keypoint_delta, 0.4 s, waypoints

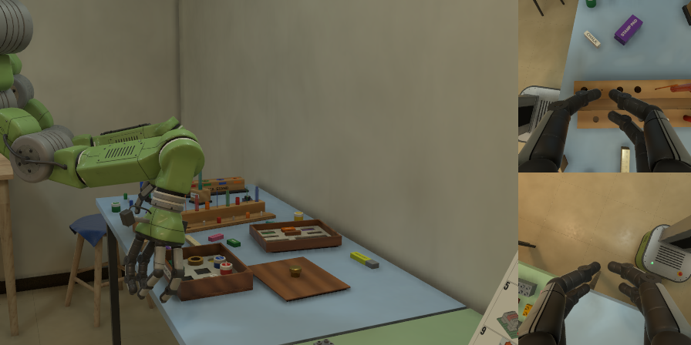R -202 444 1030, -24 94 -24, -71 0 70, 10, tips 18 -13 147, 18 13 147, -18 29 147, -18 -31 147. L -300 481 1752, -22 90 37, 87 1 49, 10, tips 18 13 147, 18 -13 147, -18 -67 146, -18 13 146. Base. Camera 572, 0 21 98, 100 -1 0

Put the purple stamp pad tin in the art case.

R500500500503500497497500503t500500500i500501501m500500500r500500500 L480500631450500468477501453t500500500i500499500m500500500r500500500 B500500500
